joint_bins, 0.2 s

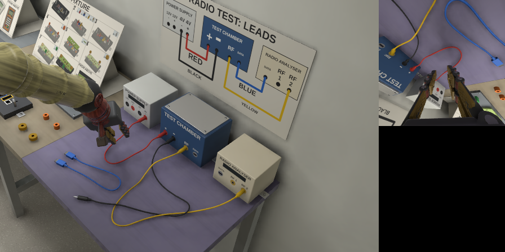R joints -23 -1 36 98 -1 17 -32, 614 250 88, 47 20 -86, -76 59 -28, 31. Torso joints 64. Camera 100 -492 918, 56 50 -66, 72 -69 9

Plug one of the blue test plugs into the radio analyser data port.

121 126 128 131 127 133 107 60 128
